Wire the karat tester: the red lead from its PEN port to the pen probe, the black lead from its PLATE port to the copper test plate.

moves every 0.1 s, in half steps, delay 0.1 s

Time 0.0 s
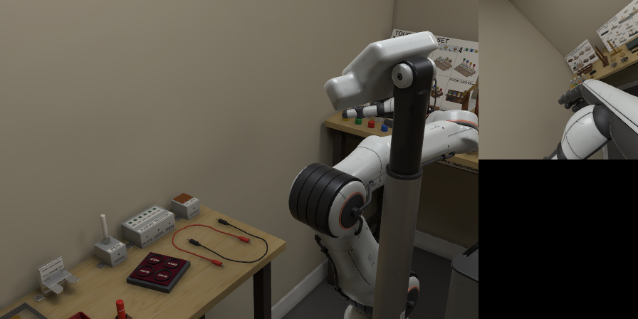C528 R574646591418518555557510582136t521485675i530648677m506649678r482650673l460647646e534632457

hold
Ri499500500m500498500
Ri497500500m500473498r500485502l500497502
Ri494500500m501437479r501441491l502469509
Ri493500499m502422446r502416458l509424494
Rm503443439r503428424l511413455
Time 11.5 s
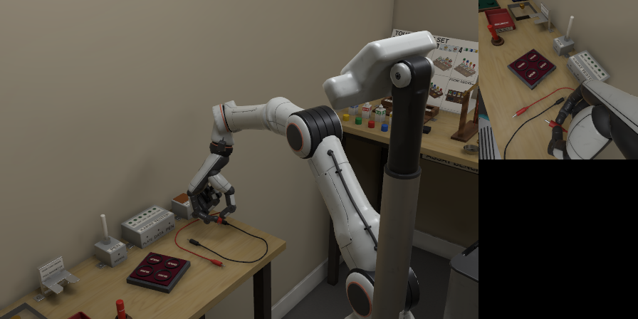C528 R481737607536587466412544517000t525552654i526578656m509564589r486561579l469560572e538641542

R477494498512550488500
R479494497513550490500
R482494499514550489500
R482496499514548489500
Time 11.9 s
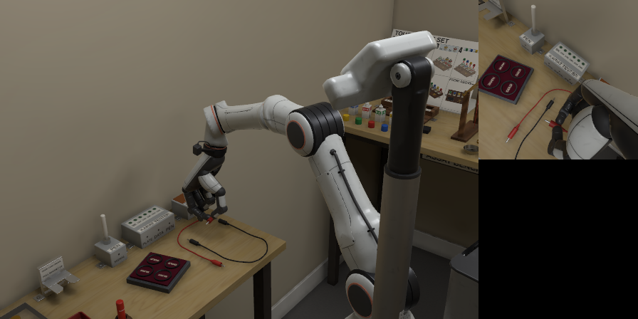C528 R476736607530587460430548552000t525552654i526578656m509564589r486561579l469560572e538637537

R481496497513548492500
R483498495513546492500
R483498495513546494500
R483498495515546493500
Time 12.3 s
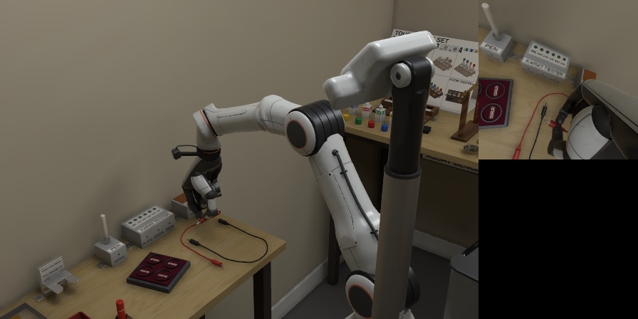C528 R471736606520589458457546578000t525552654i526578656m509564589r486561579l469560572e537634531

R485500492515546493500
R485500492515546495500
R487502492516544497500
R487502492516544497500
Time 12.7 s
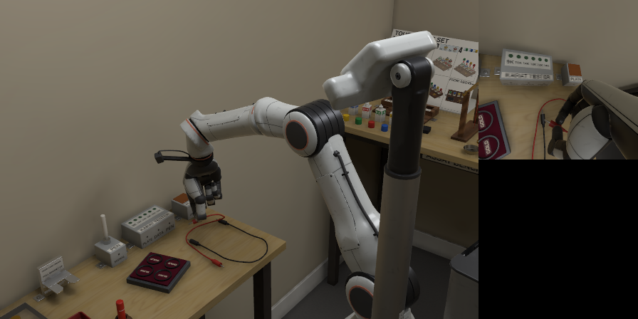C528 R467737605508593463488538592000t525552654i526578656m509564589r486561579l469560572e536632526

R488502490516546497500
R488504488518546497500
R488504488520546499500
R488506488520544499500
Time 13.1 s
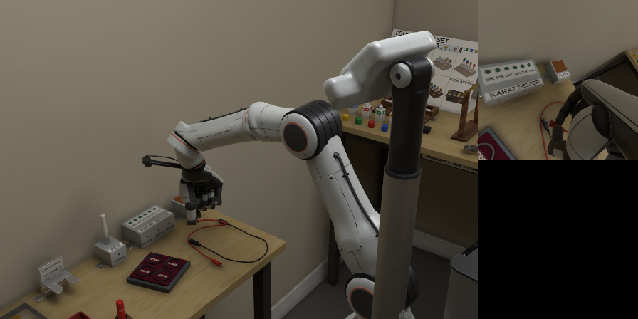C528 R463738604497597475522525594000t525552654i526578656m509564589r486561579l469560572e534631522

R489508486520544499500
R487508484522546500500
R489508484525546502500
R491510481527546502500
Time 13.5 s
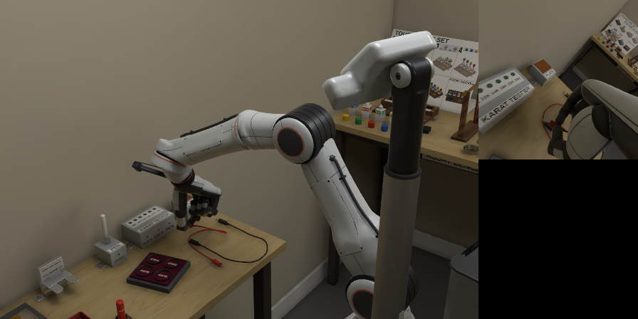C528 R460740602490599494553511584000t525552654i526578656m509564589r486561579l469560572e530632519

R489516486525542502500
R483526493523536504500
R480532503517524503500
R483534509
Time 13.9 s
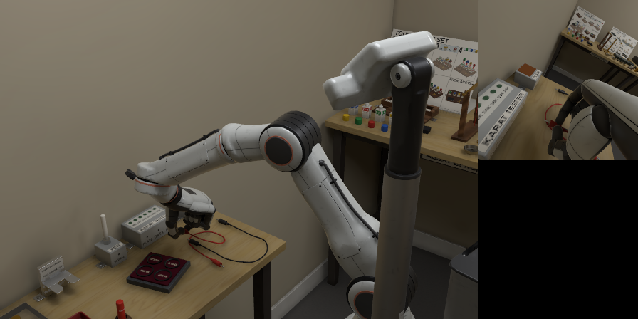C528 R456745601488598514574500568000t525552654i526578656m509564589r486561579l469560572e522636519

R487524510500502500500
R497510505
R502500500500500500500t503519490i504483490
Rt502515492i503487492m500501499r499501499l500500499
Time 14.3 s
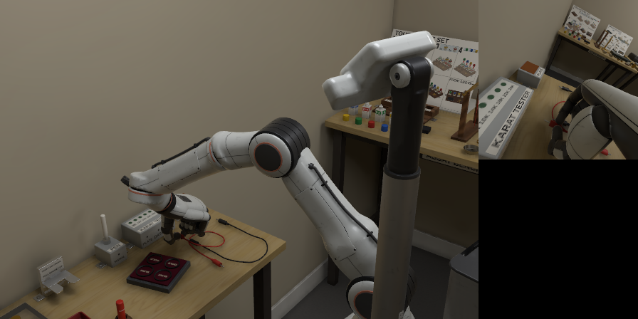C528 R454748603488598514574499567000t525552654i526578656m509564589r486561579l469560572e519639520

R502498500t502510495i502491495m500501498
Rt501509496i501492496m500500499
R504496499503500504500i501492496m500500501l501500500
R504496499505500507500l501500501
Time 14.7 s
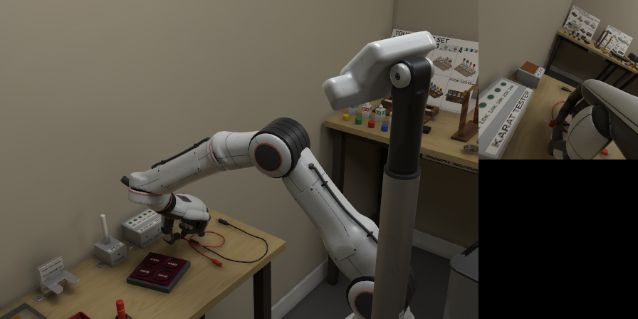C528 R454748603488598515574499567000t525552655i526578657m509564587r485562578l468560571e519638520

R506494497510500513500
R507496495513500516500
R507494495515500518500t502511495i502491495r500500501
R507494495515500518500t502510495
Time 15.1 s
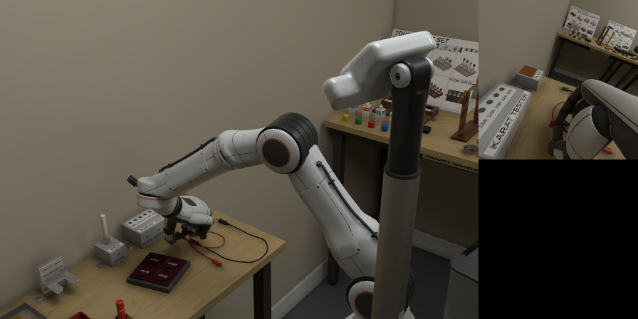C528 R454747603477594523574502567000t525552655i526578657m509565588r485562579l468560572e524634517

R507496495513500516500
R506496497510500513500
R504498497505500507500r500500499
R504498497503500504500
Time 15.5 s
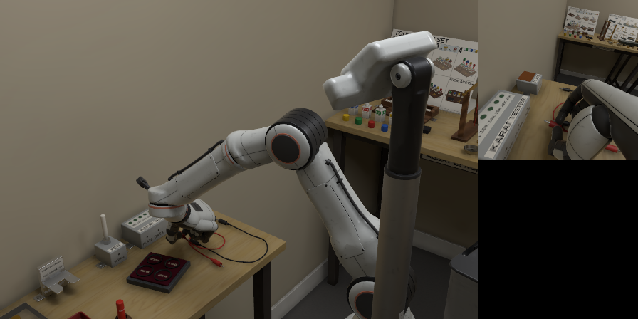C528 R455747602468590530574504567000t525552654i526578657m509565588r485561579l468560572e527631515

Rm500499500
hold
R502498500
hold
hold
R504498499
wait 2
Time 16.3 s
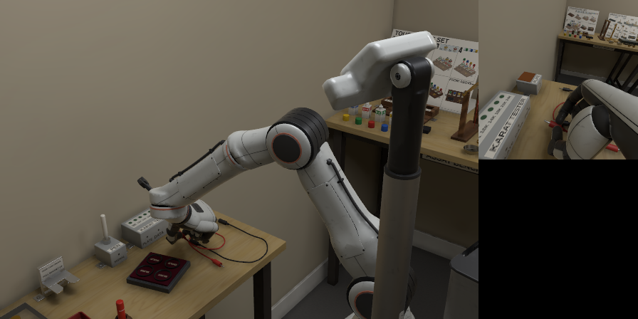C528 R455747602468590531574504567000t525552654i526578657m509564588r485561579l468560572e527631514

hold
R498498514495498495500
R495500531490494489500
R492502548485490484500
R489502555483490481500i501492496
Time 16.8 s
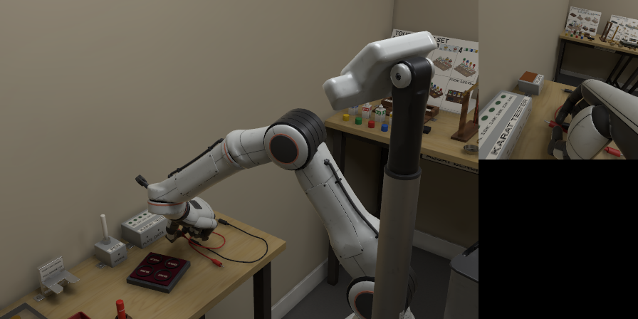C528 R454747607472593525572503569000t525552654i526578657m509564588r485561579l468560572e524635519

R490502548485492482500
R493502534488492488500
R499498516t502512494i502490494
Rt502510495i502492496
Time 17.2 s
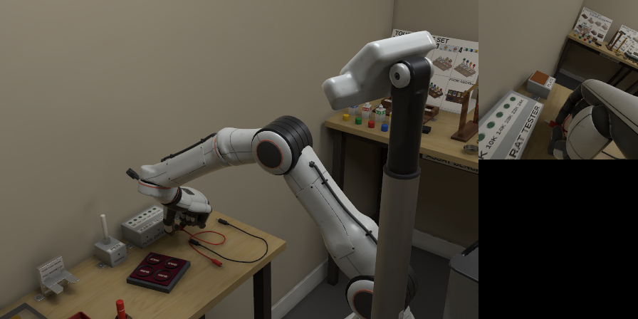C528 R452748615482598513568503573000t525552654i526578657m509564588r485561579l468560572e520640525

hold
hold
R496502503500498500500
R493504505500496498500
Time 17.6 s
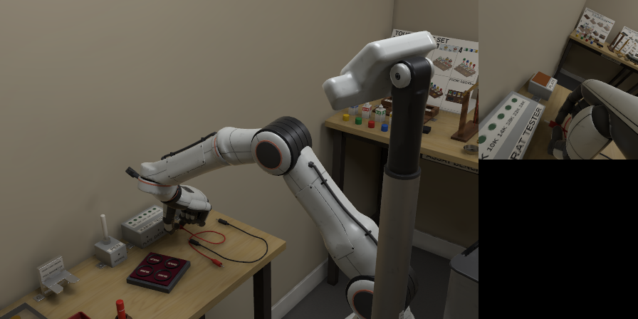C528 R452748615482597513568503574000t525552654i527578657m509564588r485561579l468560572e520641525

R493504505
R496500503
R498498502
R499498504
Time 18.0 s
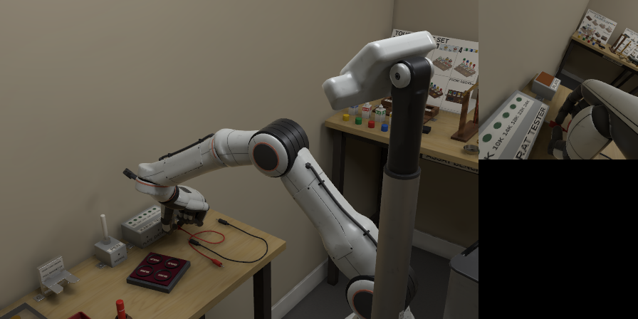C528 R450749616483598513567502575000t525552654i527578657m509564588r485561579l468560572e519642526

R499498504
R498498502
hold
Rt502511495i501491495
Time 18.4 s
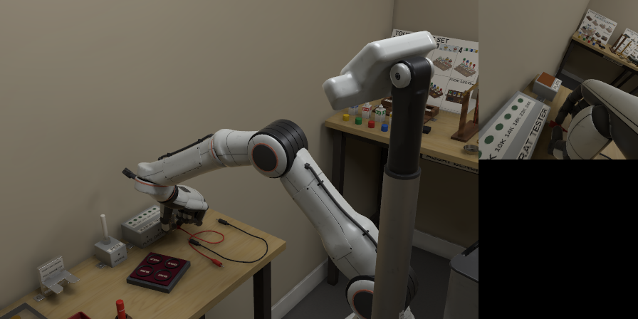C528 R450749617483598513567502575000t525552654i527578657m509564588r485561579l468560572e518643526

Rt502513494i501489494
Rt503515492i502487492
R500498500t503514493i503488493m500501499l500500499
R499498504t503512494i502490495
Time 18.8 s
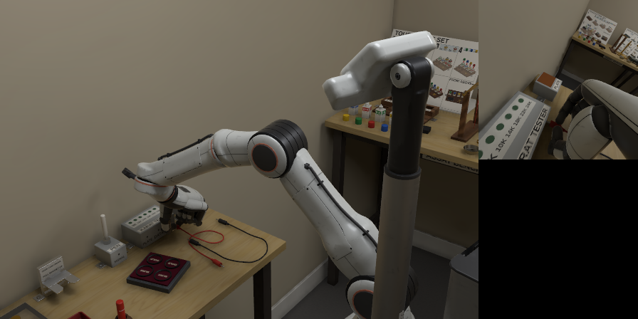C528 R449749617483598513567502575000t525552654i526578657m509564588r485561579l468560572e518643526

R495496507t503514493i502488493l501500500
R491496510t503516492i502486492m500500501
R491498510t504518490i503484490
R491498510t504520489i503482489
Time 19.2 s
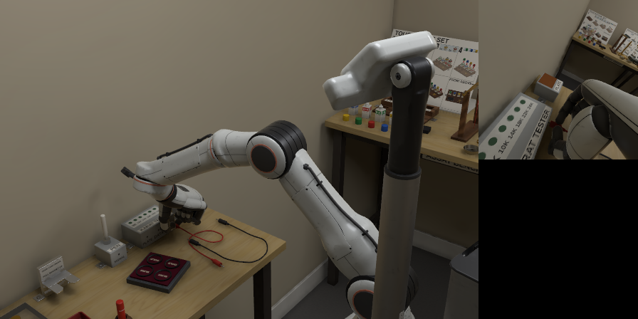C528 R448749618483598513567502574000t524553654i527578657m509565588r486561579l469560571e517644527

R487496510500498500500t504521488i502481488
R486496511
R486496512
R489498510
